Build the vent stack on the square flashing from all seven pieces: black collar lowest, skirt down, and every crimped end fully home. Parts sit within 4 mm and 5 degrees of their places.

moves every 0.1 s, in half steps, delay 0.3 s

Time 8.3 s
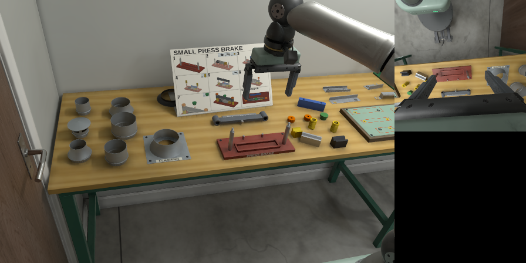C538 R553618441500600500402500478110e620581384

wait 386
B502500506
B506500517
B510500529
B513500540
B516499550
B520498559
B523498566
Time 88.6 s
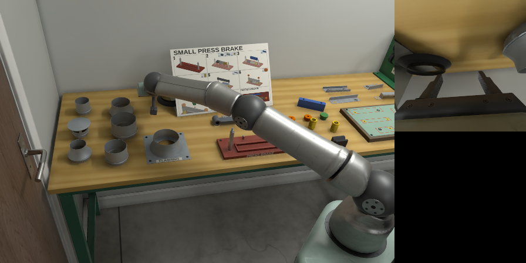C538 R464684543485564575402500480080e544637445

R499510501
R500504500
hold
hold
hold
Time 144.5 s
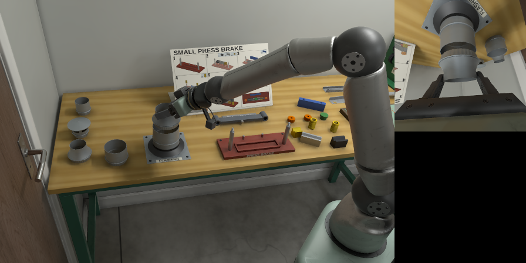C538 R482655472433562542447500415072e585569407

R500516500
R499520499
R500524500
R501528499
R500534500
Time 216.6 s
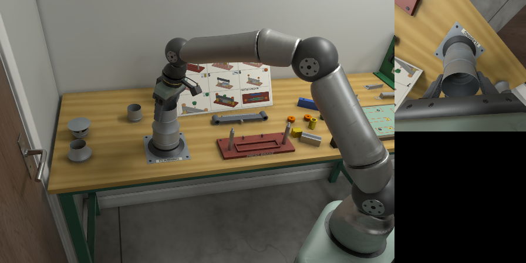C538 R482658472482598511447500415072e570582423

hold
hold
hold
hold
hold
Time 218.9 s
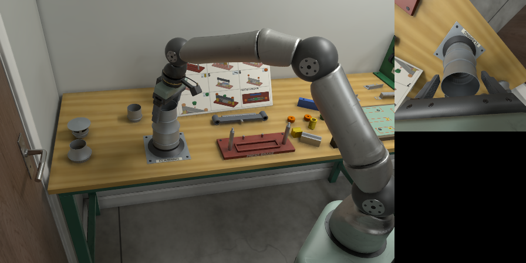C538 R482658472482598511447500415093e570581423

R497450500
R490450502
R468466505501500501500
R439490506503500506500
R415510505507500513500
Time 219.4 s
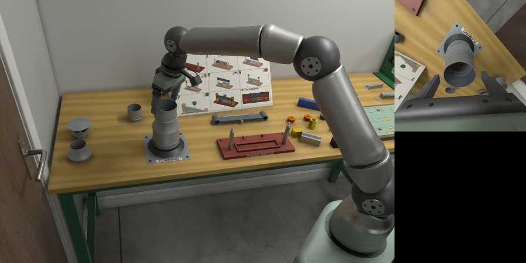C538 R481648472482598511447500415093e571581423

R402520501512500517500
R398530497515500522500
R399534493515500525500
R402536487516500526500
R403540483516500526500
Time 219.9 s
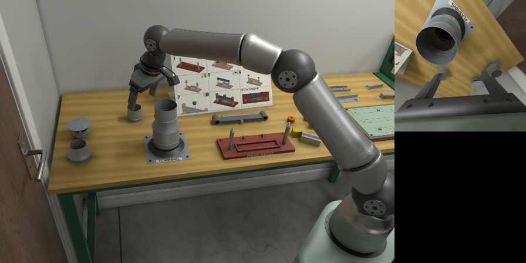C538 R458650473470594519447500415093e558592424

R406540474515500525500
R409544471515500522500
R411546465513500521500
R418546461510500518500
R427548458509500514500
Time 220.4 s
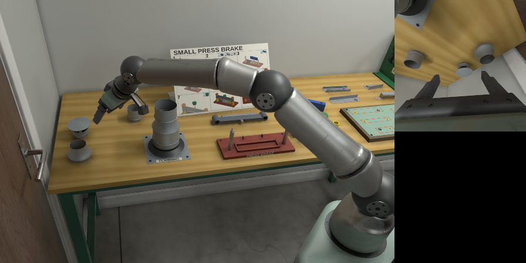C538 R432661467450581531447500415093e546604419

R440544462507500510500
R457536470504500507500
R476524482
hold
hold
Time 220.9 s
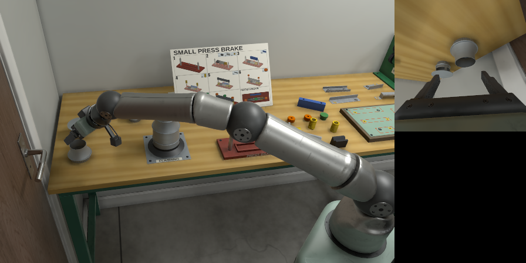C538 R414673457442573536447500415093e535622412

hold
R500500500
hold
hold
hold
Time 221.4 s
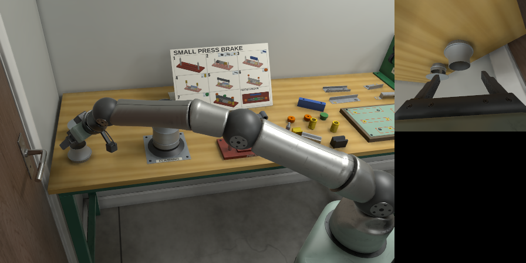C538 R412674456441572536447500415093e534624411

hold
hold
hold
hold
hold
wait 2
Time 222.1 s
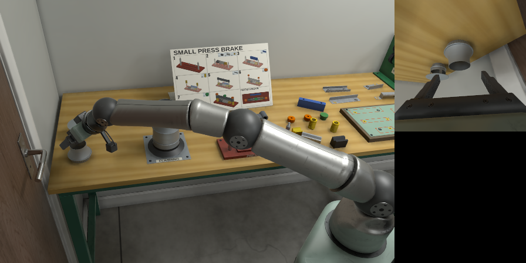C538 R412674456441572536447500415093e534624411

hold
R500504500500500500483
R500518500
R501534499
R500538497
R500534500
R500520500
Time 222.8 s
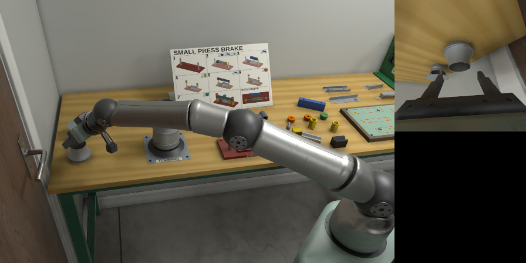C538 R413677456441572536447500415076e534624411

R500506500
hold
hold
hold
hold
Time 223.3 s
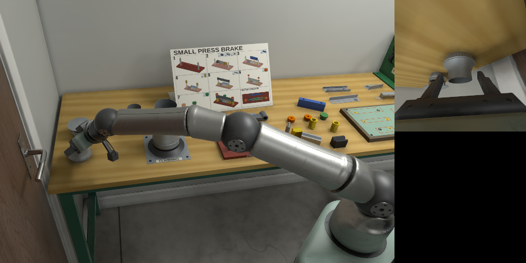C538 R412683456441572536447500415076e533626411

hold
hold
hold
hold
hold
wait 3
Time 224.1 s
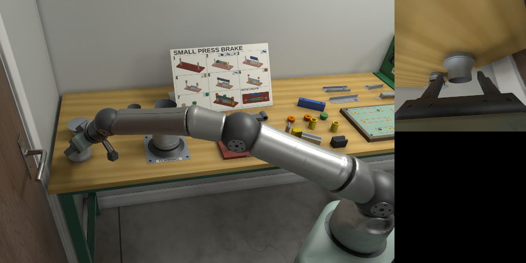C538 R413683456441572536447500415076e533626411

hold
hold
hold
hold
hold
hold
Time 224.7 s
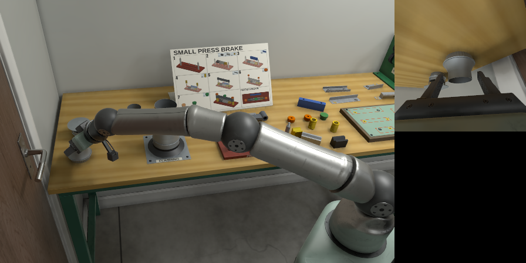C538 R413683456441572536447500415076e533626411

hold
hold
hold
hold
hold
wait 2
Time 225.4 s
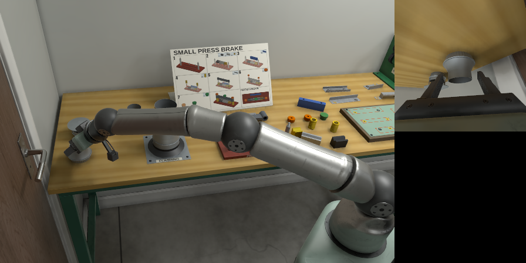C538 R413683456441572536447500415076e533626411

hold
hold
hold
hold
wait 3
R500500500500500500460
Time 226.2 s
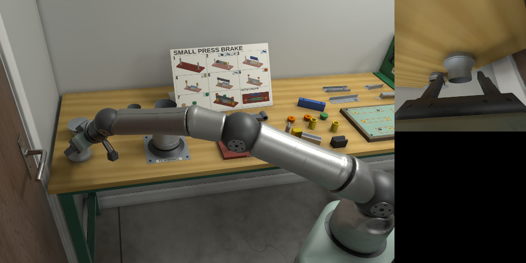C538 R413683456441572536447500415076e533626411

R500500500500500500460
R500500500500500500460
R500500500500500500490
R500500500500500500490
R500500500500500500490
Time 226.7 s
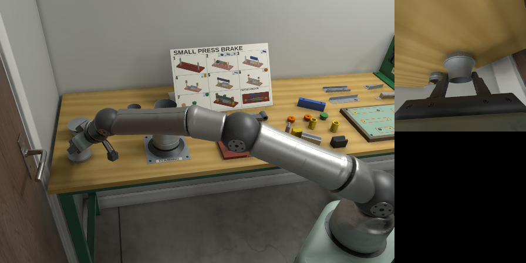C538 R412683456441572536447500415052e533626411

R500494500
R500478500
R504456501
R516434507
R530418512
R543414516
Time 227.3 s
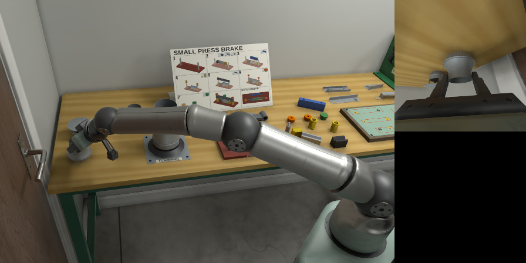C538 R413680456441572536447500415052e534624411

R553418517
R560422518
R567426520
R571434521
R577438521
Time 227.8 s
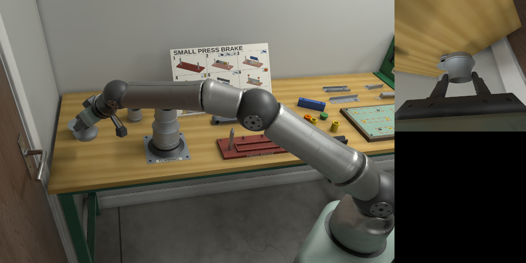C538 R423657460441572536447500415052e545602411

R580444521
R585450520
R590458519
R592466519500500500500
R594474520
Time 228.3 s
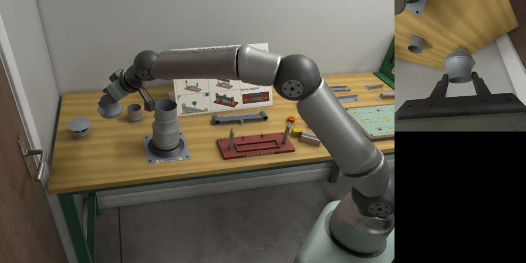C538 R445640465441572536447500415052e565582411

R594484517
R592494516
R580502512
R557510507
R534514505
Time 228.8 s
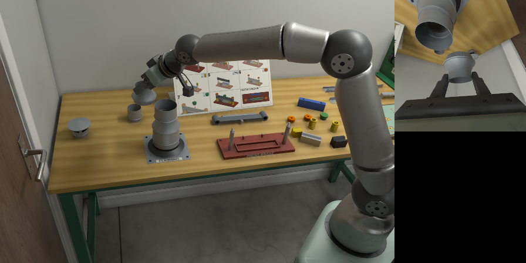C538 R471633471441572537447500415052e586569410

R514508502
hold
hold
hold
hold
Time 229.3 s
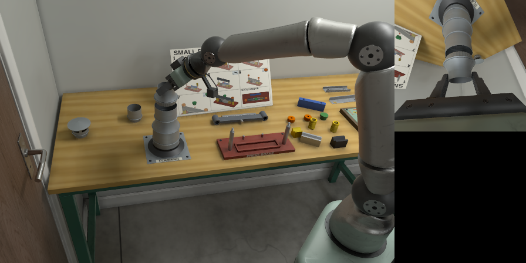C538 R482635472441572536447500415052e593566409

hold
hold
hold
hold
hold
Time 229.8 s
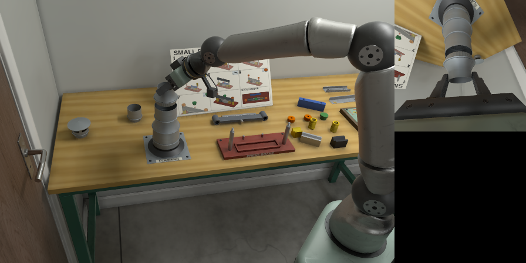C538 R482635472441572536447500415052e592566409

R500508500
R499516501
R499518501
R500516500
R500520500
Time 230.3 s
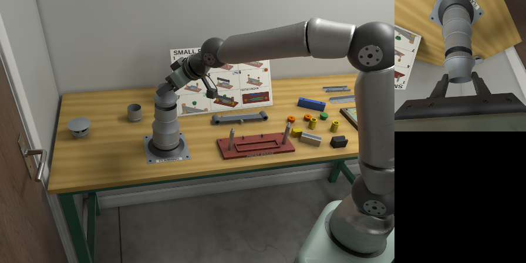C538 R482637472441572536447500415052e592567409

R500524500
R500528500
R500534500
R500534500
R499530501
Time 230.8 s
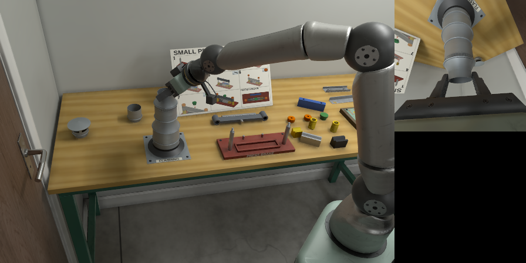C538 R482641472440571537447500415052e591567409

R499534501
R499536501
hold
hold
hold
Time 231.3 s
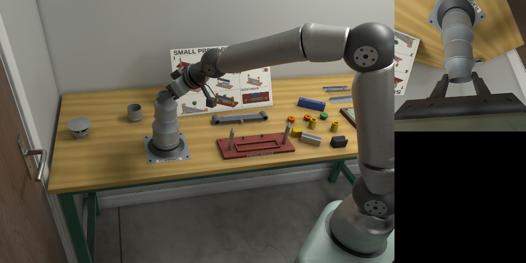C538 R482642472440571537447500415052e590567410

hold
R500544500
R500550500
R500552500
hold
hold
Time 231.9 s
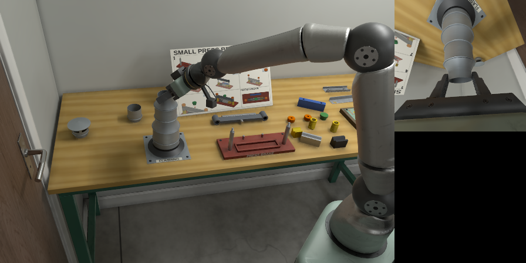C538 R482642472439570538447500415052e590567409

hold
hold
hold
hold
hold
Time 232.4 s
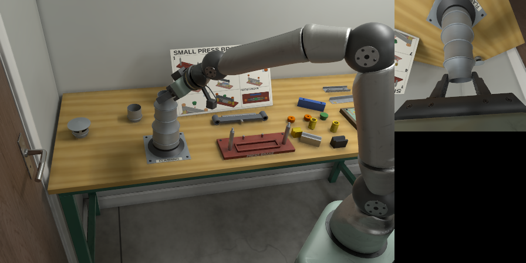C538 R482642472438569538447500415052e590567409

hold
R500528500
R500508500
R500502500
hold
hold
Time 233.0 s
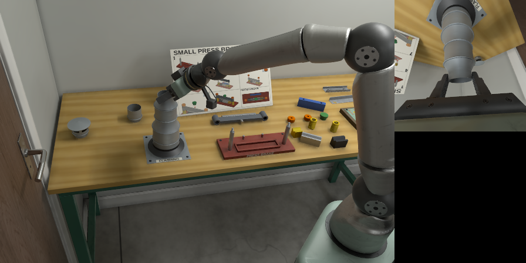C538 R482642472439569538447500415052e591567409

hold
hold
hold
hold
hold
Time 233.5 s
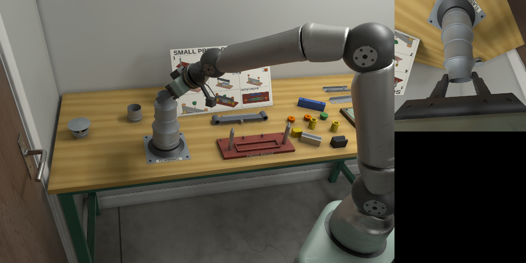C538 R482642472440571537447500415052e590567410

hold
hold
hold
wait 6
R500500500500500500500
hold
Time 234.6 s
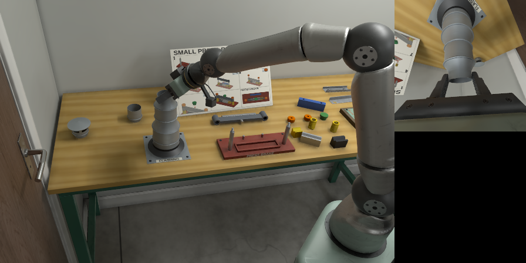C538 R482642472440571537447500415052e590567410

hold
hold
R500500500500500500525
hold
hold
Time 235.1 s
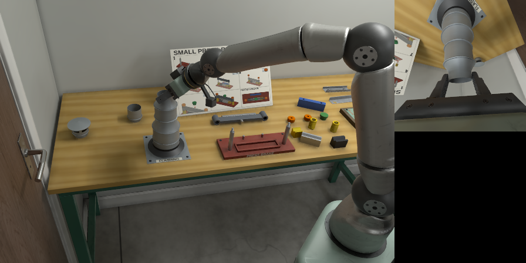C538 R482642472440571537447500415052e590567410

hold
hold
R500500500499500499500
hold
R500490500499500499500
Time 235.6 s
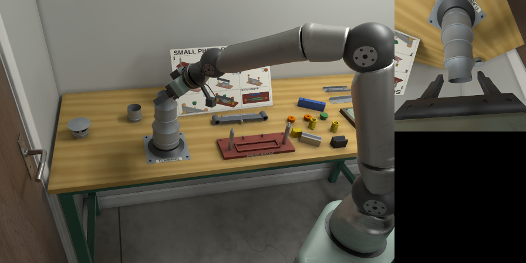C538 R482642472440571537447500415077e590567410

R500474500
R496466507
R489470514
R473488532499498499500
R457510551500494497500
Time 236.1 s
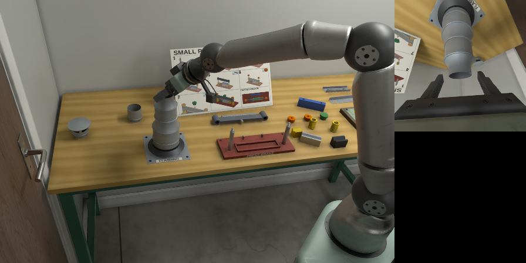C538 R481637473441572536447500415077e591567410

R448530564498488496500
R445538564497484494500
R445546564497482494500
R446552559497480494500
R449556559497480494500
